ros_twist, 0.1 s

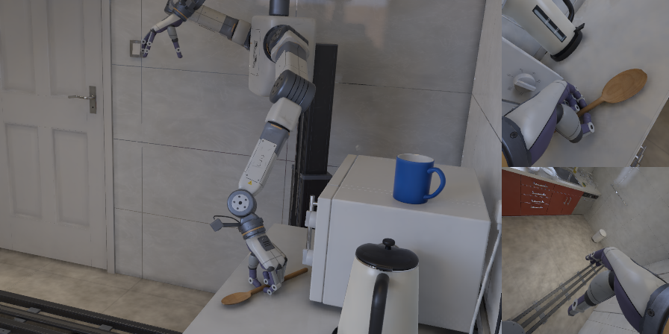R 451 0 514, 0 0 -100, 100 0 0, 96, tips 15 -12 123, 21 106 124, 4 106 125, -13 107 122, -28 104 102. L 236 738 -4, 0 0 -100, 54 -84 0, 4, tips 18 -32 107, 19 -59 108, 6 -44 75, -10 -41 66, -21 -39 60. Base. Camera 538 1905 636, -21 -94 -26, -98 20 5

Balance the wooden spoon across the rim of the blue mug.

right_twist: {linear: {x: 0.000, y: 0.000, z: 0.000}, angular: {x: 0.00, y: 0.00, z: 0.00}}
right_gripper: {position: 0.096}
right_thumb: {thumb_x: 0.000, thumb_y: 0.000, thumb_z: 0.000}
right_index: {index_x: 0.000, index_y: 0.000, index_z: 0.000}
right_middle: {middle_x: 0.000, middle_y: 0.000, middle_z: 0.000}
right_ring: {ring_x: 0.000, ring_y: 0.000, ring_z: 0.000}
right_little: {little_x: 0.000, little_y: 0.000, little_z: 0.000}
left_twist: {linear: {x: 0.000, y: 0.000, z: 0.000}, angular: {x: 0.00, y: 0.00, z: 0.00}}
left_gripper: {position: 0.000}
left_thumb: {thumb_x: 0.000, thumb_y: 0.000, thumb_z: 0.000}
left_index: {index_x: -0.006, index_y: 0.013, index_z: 0.000}
left_middle: {middle_x: 0.000, middle_y: 0.000, middle_z: 0.000}
left_ring: {ring_x: 0.000, ring_y: 0.000, ring_z: 0.000}
left_little: {little_x: 0.000, little_y: 0.000, little_z: 0.000}
cmd_vel: {linear: {x: 0.000, y: 0.000}, angular: {z: 0.00}}
